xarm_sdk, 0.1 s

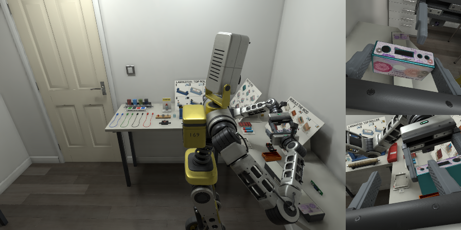R 365 36 288, 1 99 -14, 100 -1 2, 77. L 431 68 262, 4 -92 -38, -100 0 -9, 90. Base. Camera -112 -899 868, -6 89 -45, 100 4 -4
right.set_servo_cartesian([364.7, 36.0, 288.1, 170.8, -81.7, 98.5])
right.set_gripper_position(598)
left.set_servo_cartesian([430.6, 67.9, 262.2, -167.1, -66.9, -101.7])
left.set_gripper_position(697)
base.move(0.0, 0.0, 0.0)

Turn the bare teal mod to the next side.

right.set_servo_cartesian([387.9, 17.3, 277.0, 161.4, -84.1, 107.8])
right.set_gripper_position(737)
left.set_servo_cartesian([431.0, 69.6, 270.9, -162.6, -73.0, -106.9])
left.set_gripper_position(387)
